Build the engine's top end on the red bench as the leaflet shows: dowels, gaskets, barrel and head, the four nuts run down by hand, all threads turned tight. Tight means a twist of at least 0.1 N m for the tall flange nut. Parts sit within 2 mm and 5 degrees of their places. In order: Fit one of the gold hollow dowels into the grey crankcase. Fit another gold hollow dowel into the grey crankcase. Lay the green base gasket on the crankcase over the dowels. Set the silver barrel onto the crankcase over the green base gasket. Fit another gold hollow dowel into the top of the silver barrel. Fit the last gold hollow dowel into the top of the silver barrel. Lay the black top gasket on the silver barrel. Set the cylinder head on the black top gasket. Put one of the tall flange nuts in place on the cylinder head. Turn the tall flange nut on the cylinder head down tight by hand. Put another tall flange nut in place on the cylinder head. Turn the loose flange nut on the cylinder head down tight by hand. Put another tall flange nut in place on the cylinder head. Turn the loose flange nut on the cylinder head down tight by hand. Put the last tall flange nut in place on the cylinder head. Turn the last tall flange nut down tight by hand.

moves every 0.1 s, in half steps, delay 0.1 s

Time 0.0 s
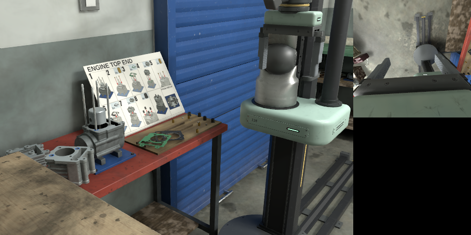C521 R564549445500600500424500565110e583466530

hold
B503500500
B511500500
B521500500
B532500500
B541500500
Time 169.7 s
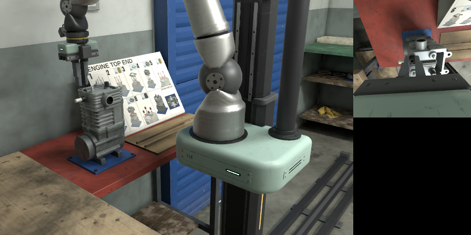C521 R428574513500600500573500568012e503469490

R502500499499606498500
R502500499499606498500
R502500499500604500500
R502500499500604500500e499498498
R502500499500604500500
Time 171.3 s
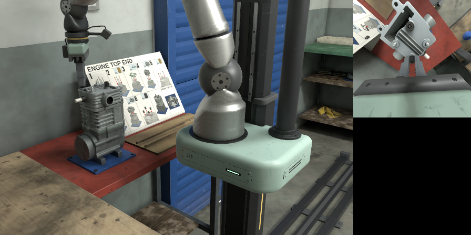C521 R428574513500600500514500401012e501469484

hold
R500500500500476500500
R500500500500432500500
R500500500500404500500
R500500500500396500500
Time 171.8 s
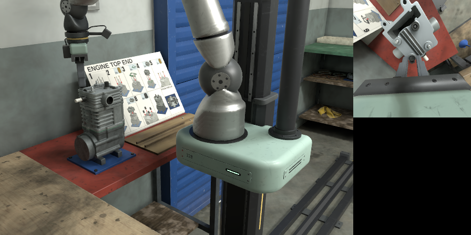C521 R428574513500600500528500404020e501469485

R500500500500396500500e504500516
R500500500500396500500
R500500500500394500500
R499500498500394500500
R500500500500396500500
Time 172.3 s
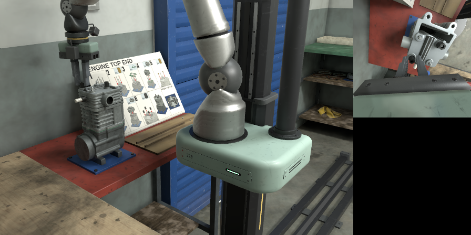C521 R428574513500600500598500481020e502469488

R501500502500396500500
R500500500500394500500
R500500500500394500500
R500500500500396500500
R500500500500396500500
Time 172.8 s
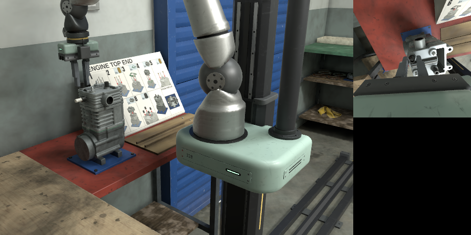C521 R428574513500600500569500573020e503469489

R500500500500394500500
R500500500500394500500
R500500500500396500500e504502514
R500500500500396500500
R501500502500394500500
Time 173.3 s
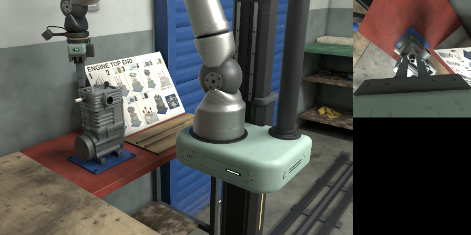C521 R428574513500600500476500597020e503469492

R500500500500394500500
R499500498500396500500
R500500500500396500500
R500500500500394500500
R500500500500394500500
